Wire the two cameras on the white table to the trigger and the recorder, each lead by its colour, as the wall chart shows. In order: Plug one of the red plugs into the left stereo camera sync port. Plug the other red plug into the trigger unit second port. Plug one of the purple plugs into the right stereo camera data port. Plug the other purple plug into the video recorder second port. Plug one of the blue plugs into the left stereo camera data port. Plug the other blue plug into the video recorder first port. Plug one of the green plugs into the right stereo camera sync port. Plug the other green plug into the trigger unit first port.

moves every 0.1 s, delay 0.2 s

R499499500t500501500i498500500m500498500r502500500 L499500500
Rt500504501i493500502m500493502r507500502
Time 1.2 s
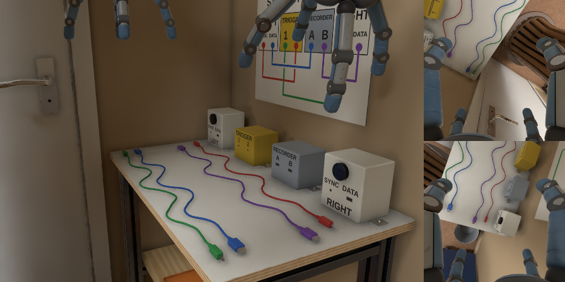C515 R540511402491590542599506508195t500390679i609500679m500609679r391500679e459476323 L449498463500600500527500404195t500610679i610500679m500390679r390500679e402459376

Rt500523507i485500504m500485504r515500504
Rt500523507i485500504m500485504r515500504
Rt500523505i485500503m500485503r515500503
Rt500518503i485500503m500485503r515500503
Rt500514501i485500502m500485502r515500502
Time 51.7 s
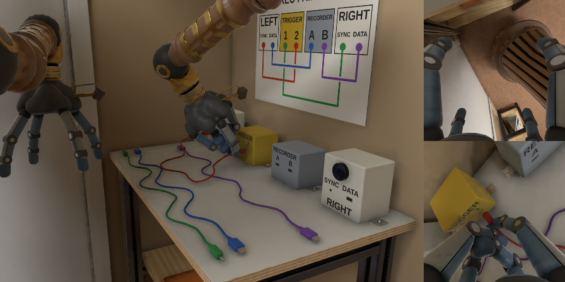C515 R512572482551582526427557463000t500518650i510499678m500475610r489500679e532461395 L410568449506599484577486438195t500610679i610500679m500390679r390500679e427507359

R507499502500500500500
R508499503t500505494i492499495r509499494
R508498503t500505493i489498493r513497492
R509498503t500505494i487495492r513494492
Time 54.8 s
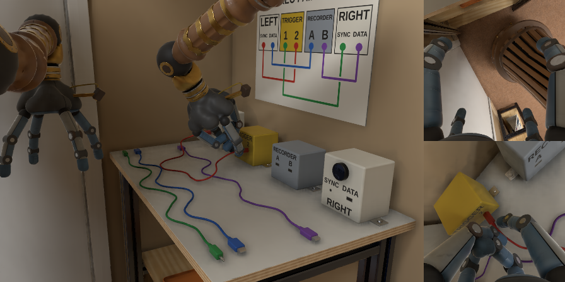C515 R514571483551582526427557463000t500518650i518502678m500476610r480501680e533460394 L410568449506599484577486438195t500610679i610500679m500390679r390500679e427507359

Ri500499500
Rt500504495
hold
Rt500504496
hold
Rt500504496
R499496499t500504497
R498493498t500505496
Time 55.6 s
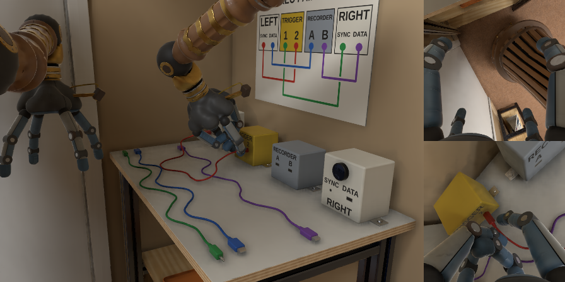C515 R514571483551582526427557463000t500518650i520500679m500475610r480500679e533460394 L410568449506599484577486438195t500610679i610500679m500390679r390500679e427507359

R497489496500501500500t500505493
R498486492500503500500t500505494
R500485486500507500500t500504494
R502487481500511500500t500504494m500498503e505497496
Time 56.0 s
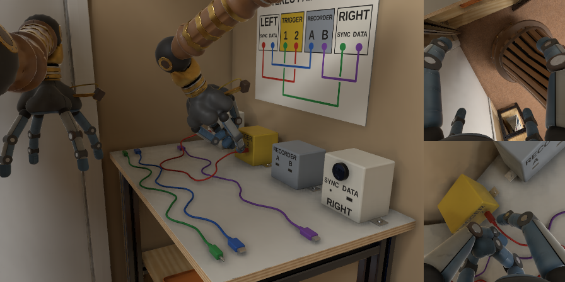C515 R513567481551582525426557464000t500519649i520500679m500476610r480500679e535458393 L410568449506599484577486438195t500610679i610500679m500390679r390500679e427507359

R505489476500514500500e505499495
R507492473500517500500t500504495
R507494471499518500500
R508496470499518499500t500504496
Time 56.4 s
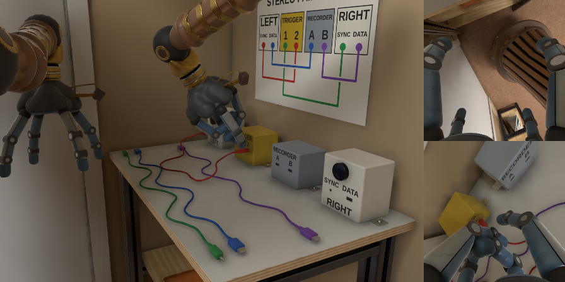C515 R515562471555582515420557480000t500519648i520500679m500476610r480500679e538458390 L410568449506599484577486438195t500610679i610500679m500390679r390500679e427507359

R508497471500517499500t500504496
R508497470499517500500t500504497
R508497470499518500500t500504497
R508498471499518499500t500505496e504507490
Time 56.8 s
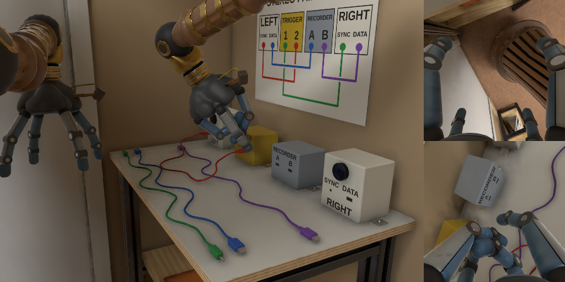C515 R519561457557582500418557501000t500518650i520500679m500475610r480500679e541462384 L410568449506599484577486438195t500610679i610500679m500390679r390500679e427507359

R507499471499518499500t500505493
R508499471499518500500
R508500471499518500500e506505487
R508500471499517500500e508494492
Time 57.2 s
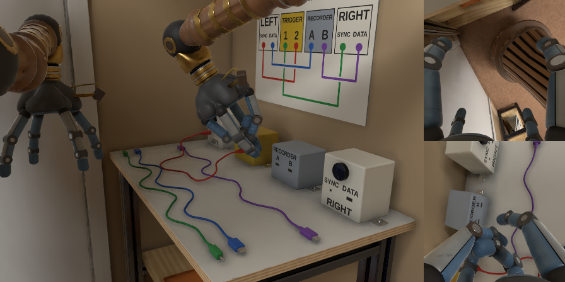C515 R523560444555582485421557523000t500519648i520500679m500476610r480500679e543465377 L410568449506599484577486438195t500610679i610500679m500390679r390500679e427507359

R508500471499517500500e508490494
R508501471500518500500e509488493
R508502471500518500500t500504496e508494489
R508503470499518500500e508495488
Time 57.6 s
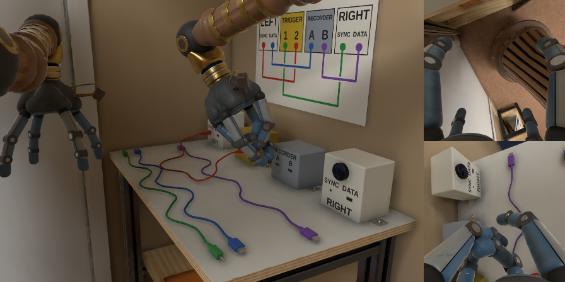C515 R527561431549582471430557543000t500519648i520500679m500476610r480500679e548462373 L410568449506599484577486438195t500610679i610500679m500390679r390500679e427507359

R509504470499517500500t500504496e508493490
R509504471499517500500t500504497e509498484
R508506471499518500500e508506477
R508508471500518500500t500504497
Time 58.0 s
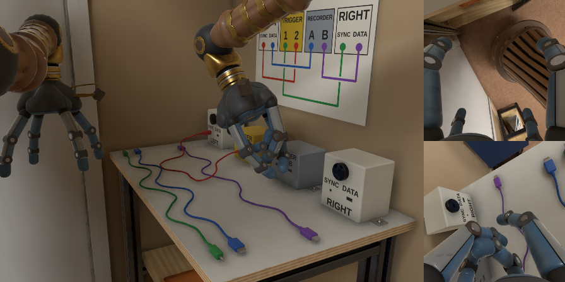C515 R531563417540582459443557559000t500518650i520500679m500475610r480500679e552460366 L410568449506599484577486438195t500610679i610500679m500390679r390500679e427507359

R508509474500515500500t500505496
R506508478499513500500t500505493
R503506485499509500500t500505494
R502504491500506500500t500504494
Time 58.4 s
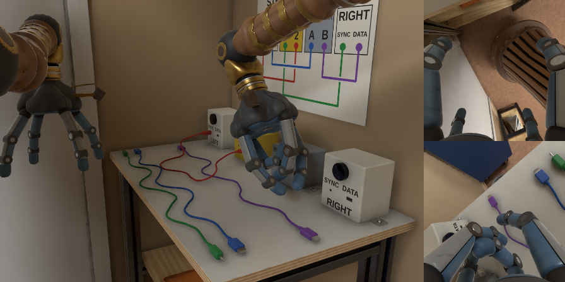C515 R534567406529582451459557571000t500518651i520500679m500476610r480500679e554464356 L410568449506599484577486438195t500610679i610500679m500390679r390500679e427507359

R500501495t500504494
hold
R499499500
Rt500504496
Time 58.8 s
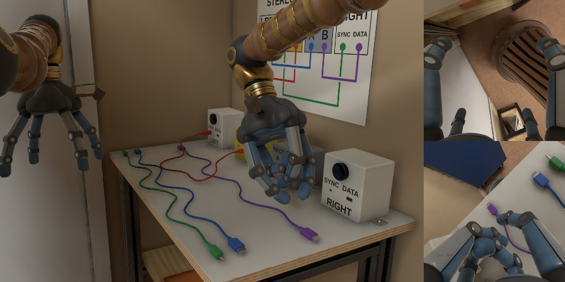C515 R535568403526582449463557573000t500519648i520500679m500476610r480500679e555466353 L410568449506599484577486438195t500610679i610500679m500390679r390500679e427507359

hold
Rt500504497
R498499500
Rt500504497
R498499501t500505496
Rt500505493
Rt500505494
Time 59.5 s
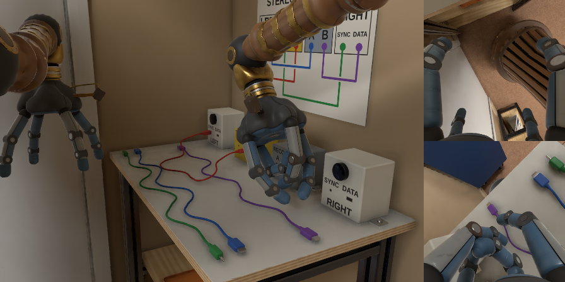C515 R535568403526582449462557573000t500518651i520500679m500476610r480500679e554466353 L410568449506599485577486438195t500610679i610500679m500390679r390500679e427507359

Rt500504494
R499500498t500504494
R500503497
R501507495t500504495
R503511492t500504496
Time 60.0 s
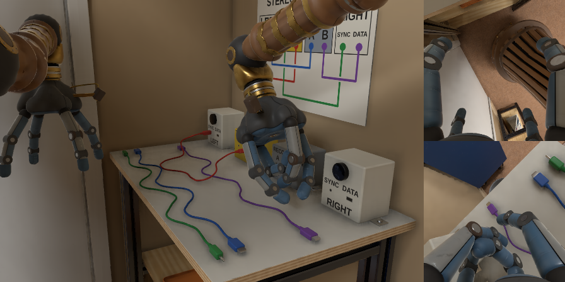C515 R535568403526582449462557573000t500519648i520500679m500476610r480500679e555466353 L410568449506599484577486438195t500610679i610500679m500390679r390500679e427507359

R504513490
R504515490500500500500t500504497e499504496
R503514492
R502511496t500504497
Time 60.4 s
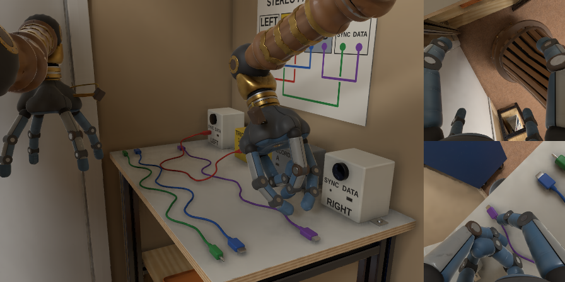C515 R537574399526582449462557573000t500518649i520500679m500475610r480500679e554468350 L410568449506599484577486438195t500610679i610500679m500390679r390500679e427507359

R500508498
R499504499t500505493
R499502499t500505493
hold
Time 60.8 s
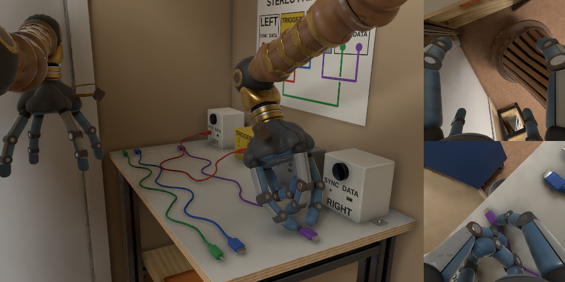C515 R538578398526582449462557573000t500518650i520500679m500476610r480500679e554469350 L410568449506599484577486438195t500610679i610500679m500390679r390500679e427507359

R498499500
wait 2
R499499500t500504496i494500500r506500500
hold
Rt500504496i494500499r506500499
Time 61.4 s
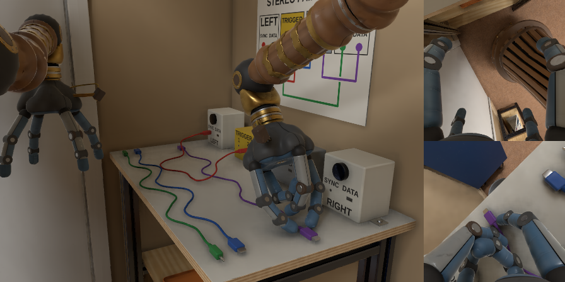C515 R538579398526582449462557573000t500519649i519500679m500476610r480500679e554470350 L410568449506599484577486438195t500610679i610500679m500390679r390500679e427507359

Rt500504497i493500498r506500499
Ri492500498r507500498
Rt500504497i492500497r508500497
Rr507500497
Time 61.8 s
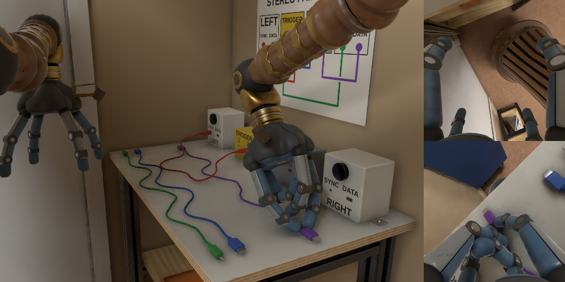C515 R538579398526582449462557573000t500518650i513500678m500475609r487500679e554470350 L410568449506599484577486438195t500610679i610500679m500390679r390500679e427507359

Rt500505493i490500494r511500494
Rt500505494i488500494r512500493
Rt500505494i488500493r513500492
Rt500504494i487500492
Ri487501492
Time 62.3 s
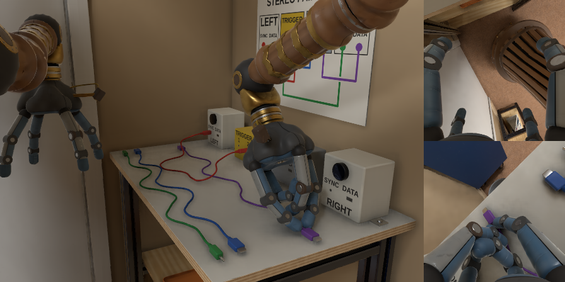C515 R538579398526582449462557573000t500519649i510500679m500476610r489500679e554470350 L410568449506599484577486438195t500610679i610500679m500390679r390500679e427507359

Rt500504495
R499496500
R499493500
R499488499500499500500
R500485497500497500500
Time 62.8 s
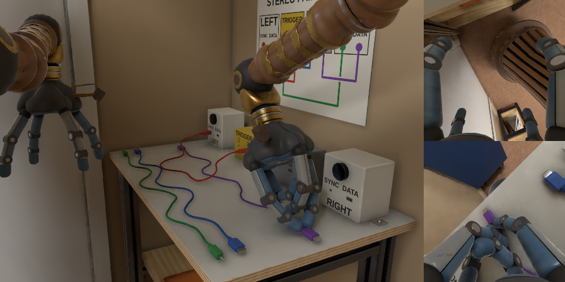C515 R538578398526582449462557573000t500519649i510500678m500476610r489500679e554469349 L410568449506599484577486438195t500610679i610500679m500390679r390500679e427507359

R503484493500494500500
R505486489500491500500
R507490485499488500500
R509493483499485500500e509482491
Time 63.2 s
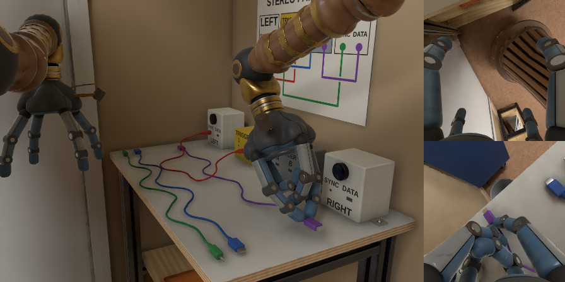C515 R539572395529582451457557570000t500518649i510500678m500476610r489500679e557464346 L410568449506599484577486438195t500610679i610500679m500390679r390500679e427507359

R509495482500483500500e509481489
R508496483500483500500e508482488
R507497484499483500500
R507497486500483500500
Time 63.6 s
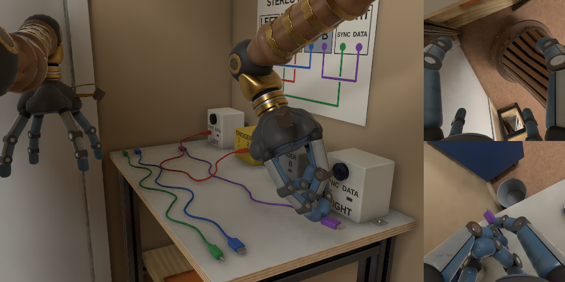C515 R544570388540582459442557558000t500519649i510500678m500476610r489500679e561456340 L410568449506599484577486438195t500610679i610500679m500390679r390500679e427507359

R506497489500483500500
R505498490500483500500
R504498493500482500500
R503498495500482500500e503492489
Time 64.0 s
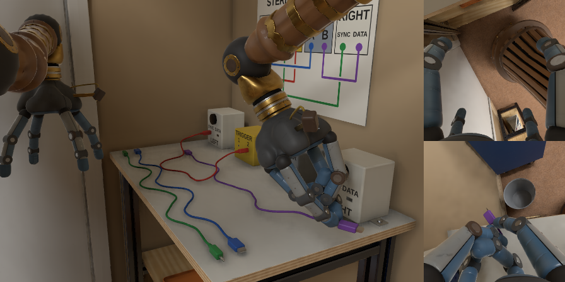C515 R547569383549582471429557541000t500519649i510500678m500476610r489500679e564449336 L410568449506599484577486438195t500610679i610500679m500390679r390500679e427507359

R501498498500483500500e502500482
R500498500500483499500e501505479
R499498503500483499500e500506481
R497499506501483500500e500505481
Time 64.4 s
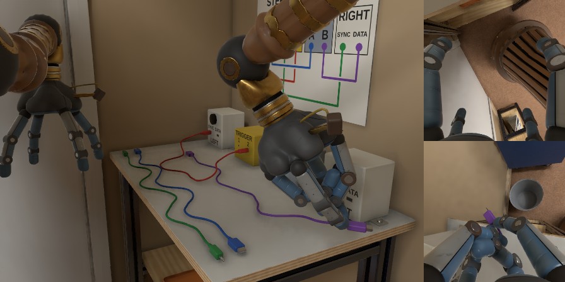C515 R549569382555582485420557521000t500518649i510500678m500476610r489500679e565448330 L410568449506599484577486438195t500610679i610500679m500390679r390500679e427507359

R496500508501482500500e499505482
R496500510500482500500e499505483
R495499513500483500500e499505486
R494499514501483499500e500501492
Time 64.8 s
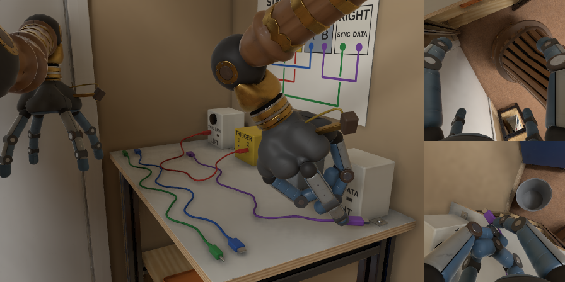C515 R549569385557582500418557499000t500519649i510500678m500476610r489500679e564450322 L410568449506599484577486438195t500610679i610500679m500390679r390500679e427507359

R493500516501482499500e500500494
R493500517501482500500e499502491
R493501515501484500500e498506486
R494501513501487500500e497508486
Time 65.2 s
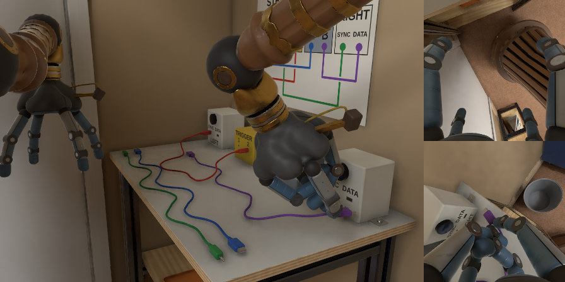C515 R546569393555582515421557477000t500519649i510500678m500476610r489500679e564451319 L410568449506599484577486438195t500610679i610500679m500390679r390500679e427507359

R495500510500491500500e498506491
R496500506500494500500e500500498
R498499503
R499499501501499500500
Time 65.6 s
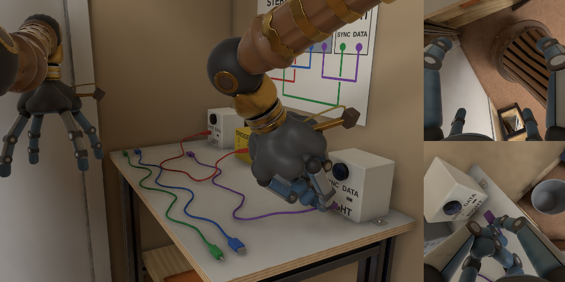C515 R544569398552582524426557464000t500518649i510500678m500475609r489500679e563453316 L410568449506599485577486438195t500610679i610500679m500390679r390500679e427507359

hold
hold
R501499501
R503499502
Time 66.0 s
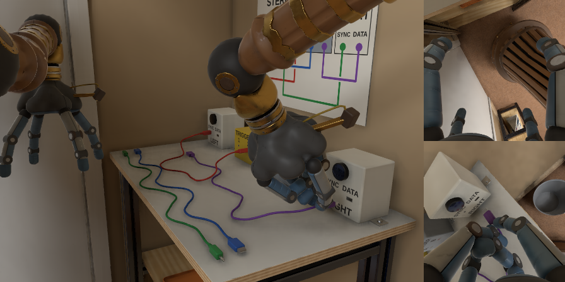C515 R544569399551582526427557463000t500518649i510500678m500476610r489500679e563453316 L410568449506599484577486438195t500610679i610500679m500390679r390500679e427507359

R506500504
R508500505
R510500506
R510499506
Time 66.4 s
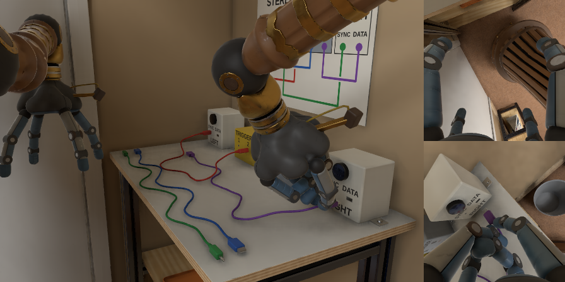C515 R546570400551582526427557463000t500519649i510500678m500476610r489500679e564452316 L410568449506599485577486438195t500610679i610500679m500390679r390500679e427507359

R508499505
R505499503
R503499502
R503499501
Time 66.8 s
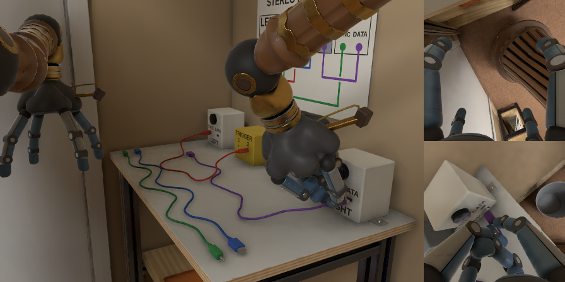C515 R551570402551582526427557463000t500518649i510500678m500475609r489500679e564451317 L410568449506599485577486438195t500610679i610500679m500390679r390500679e427507359

R502499501
R501499501
hold
hold
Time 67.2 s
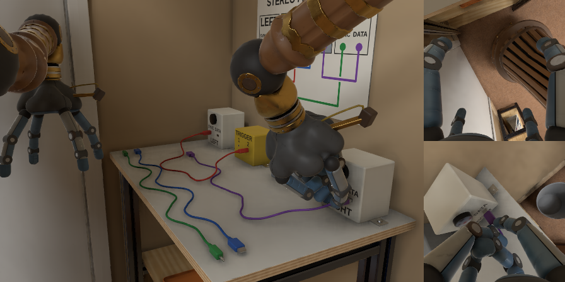C515 R552570403551582526427557463000t500518649i510501678m500476610r489501679e564450317 L410568449506599485577486438195t500610679i610500679m500390679r390500679e427507359

R501499501e499504496
Re497509492
R502499501e497509490
R503499502e497508492
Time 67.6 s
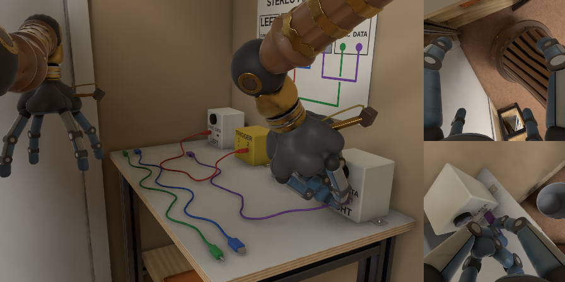C515 R552570403551582526427557463000t500519649i510502678m500476610r489502679e564452315 L410568449506599484577486438195t500610679i610500679m500390679r390500679e427507359

R503499502e498505496
R504499502e499502499
Re499502499
R503499501
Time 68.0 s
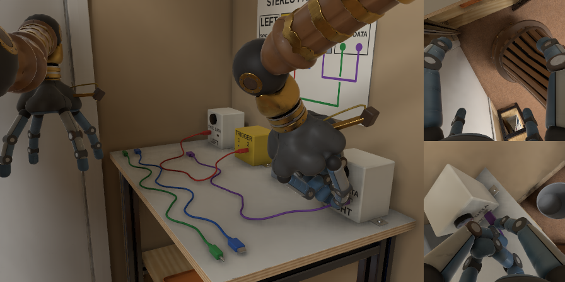C515 R553570403551582526426557463000t500519649i510503678m500476609r489503679e563454313 L410568449506599485577486438195t500610679i610500679m500390679r390500679e427507359

R503499501t500504498i491493495r510493494
R504499502t500505497i488491493r513491492
Rt500505493i487491492
R505499502t500505494i487491492r513491492
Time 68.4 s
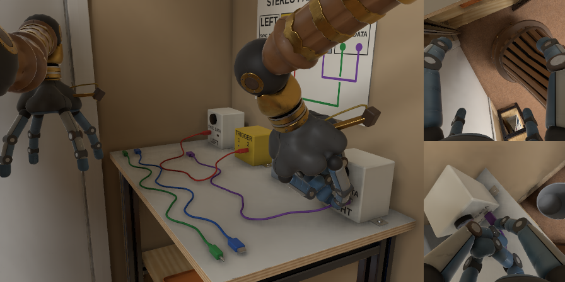C515 R553570403551582526426557463000t500518651i510503678m500476610r489504679e563454312 L410568449506599485577486438195t500610679i610500679m500390679r390500679e427507359

Rt500504494i487491492r513491492
R504499502t500504494r513492492
hold
hold
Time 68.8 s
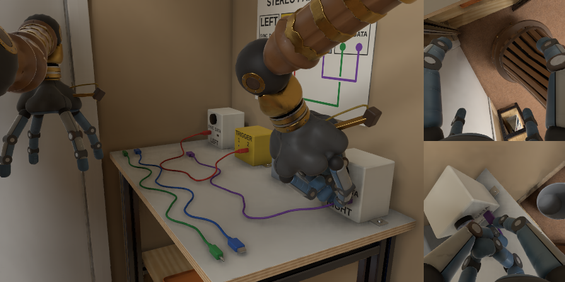C515 R553570403550583526426557463000t500519649i510499678m500476610r489499679e563454312 L410568449506599485577486438195t500610679i610500679m500390679r390500679e427507359

hold
R503499502
R502499502
R501499501
R499499500
R498499500
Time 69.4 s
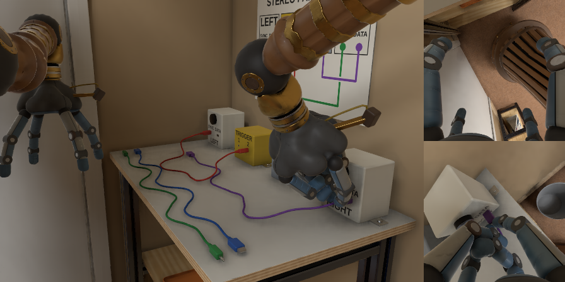C515 R553570403550582525426557463000t500518648i510498678m500475609r489498679e563454312 L410568449506599485577486438195t500610679i610500679m500390679r390500679e427507359

hold
R499498500
hold
hold
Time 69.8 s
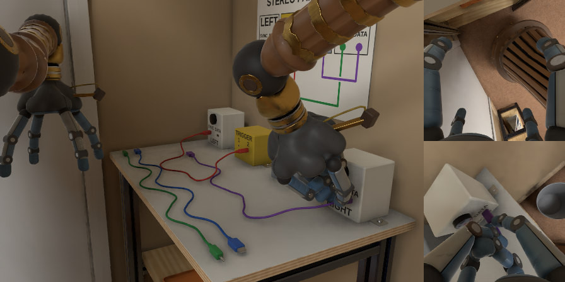C515 R553570403551582526426557463000t500519647i510495678m500476610r489495679e563455312 L410568449506599484577486438195t500610679i610500679m500390679r390500679e427507359

Ri506500501r494500501
hold
Rt500504496i506500501
Ri506500501r494500501
Rt500504497i506501501r494501501
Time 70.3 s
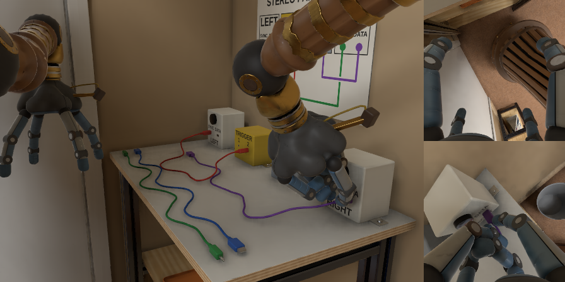C515 R553570403551582526427557463000t500519648i515495679m500475609r484495679e563455312 L410568449506599485577486438195t500610679i610500679m500390679r390500679e427507359

Ri505503500r497503500
Rt500504497i502504499r499504499
Rt500504497i500503499r500503499
Ri500502500
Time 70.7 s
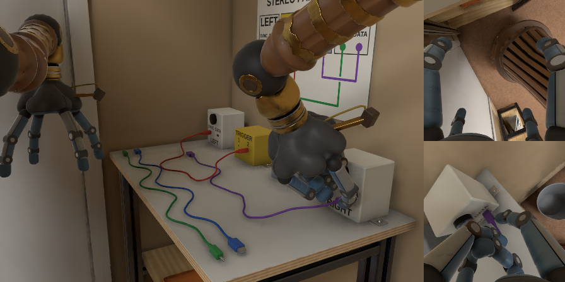C515 R553570403551582526427557463000t500518650i520498679m500475609r480498679e563455312 L410568449506599484577486438195t500610679i610500679m500390679r390500679e427507359

Rt500505493
Rt500505493
hold
Rt500504494r500501500
R498496500t500504495
R497493500
R494489502500498500500t500504496
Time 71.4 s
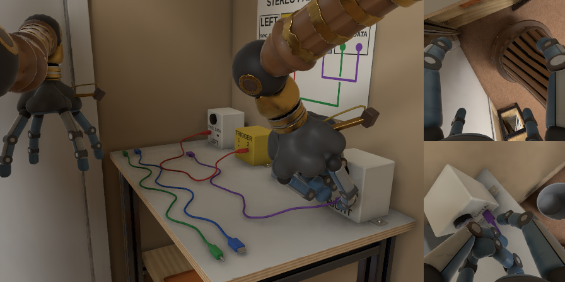C515 R553570403551582526427557463000t500519648i520500679m500476609r480500679e563454312 L410568449506599484577486438195t500610679i610500679m500390679r390500679e427507359

R491486506500496500500t500504496
R486485514500493500500t500504497
R481486522500489500500
R477490530500486500500t500504497
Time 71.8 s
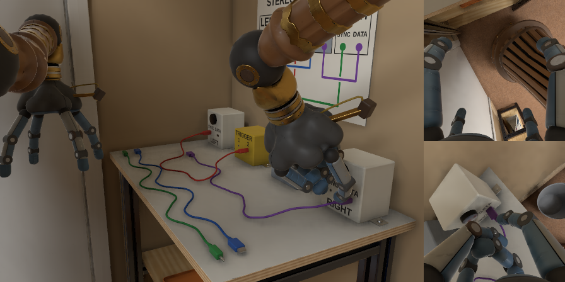C515 R550565405550582528428557460000t500519649i520500679m500475609r480500679e564451314 L410568449506599485577486438195t500610679i610500679m500390679r390500679e427507359

R474493535500484500500
R473494537500482500500t500505493
R474495537500482500500t500505493
R474496537500482500500
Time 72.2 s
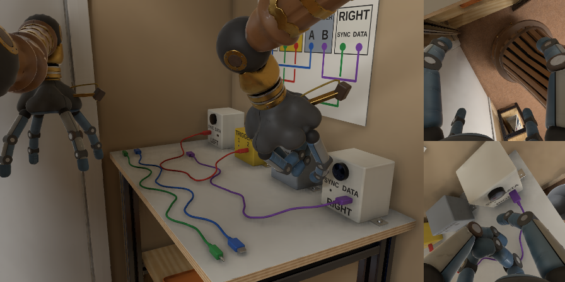C515 R540562419543582538439557445000t500518650i520500679m500476610r480500679e565447326 L410568449506599485577486438195t500610679i610500679m500390679r390500679e427507359

R474496537501482500500
R473497537501482500500
R473498537500482501500
R474498538500482501500
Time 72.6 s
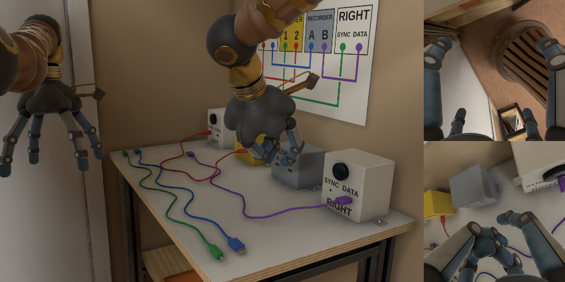C515 R528560436531582548456557431000t500519648i520500679m500476609r480500679e564443341 L410568449506599485577486438195t500610679i610500679m500390679r390500679e427507359

R474498538500482500500t500504496
R473500537500482500500t500504497
R474500537501482501500
R475501538501482501500t500504497
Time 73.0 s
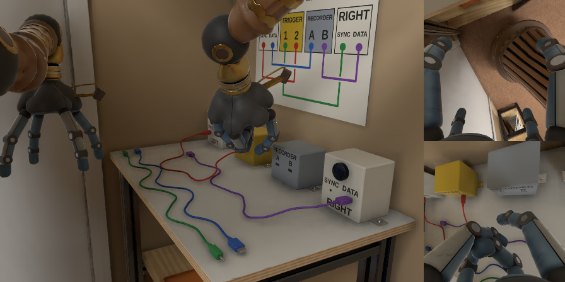C515 R516560453517582554476557421000t500519649i520500679m500475609r480500679e561439357 L410568449506599485577486438195t500610679i610500679m500390679r390500679e427507359

R474502537500482500500
R474503538500482500500t500505493
R474504538500482500500t500505494
R474506538500482500500t500505493
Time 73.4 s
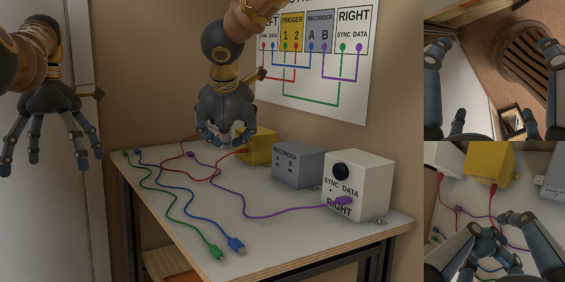C515 R505561469502582557498557418000t500518651i520500679m500476610r480500679e554434374 L410568449506599485577486438195t500610679i610500679m500390679r390500679e427507359

R475507537500482501500
R477508533500484501500
R480508528501486500500t500504495
R486506520501490500500t500504496
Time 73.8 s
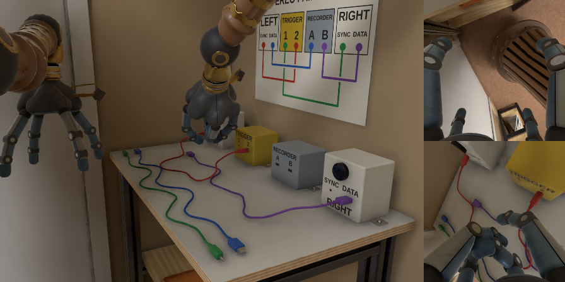C515 R493565486486582555520557420000t500519648i520500679m500476609r480500679e543430392 L410568449506599485577486438195t500610679i610500679m500390679r390500679e427507359

R492503512500494500500
R496500505t500504497
Rt500504497
Rt500504497
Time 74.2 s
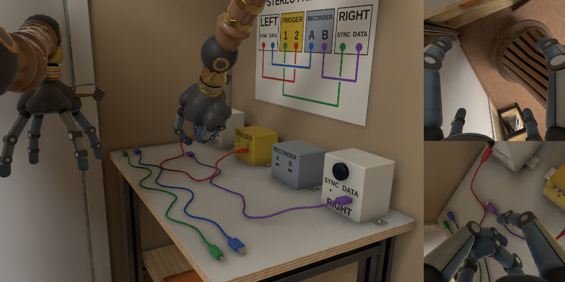C515 R488567494479582553530557424000t500519649i520500679m500476609r480500679e537429399 L410568449506599484577486438195t500610679i610500679m500390679r390500679e427507359

hold
Rt500505493
Rt500504494
R500500499t500504494m500498503
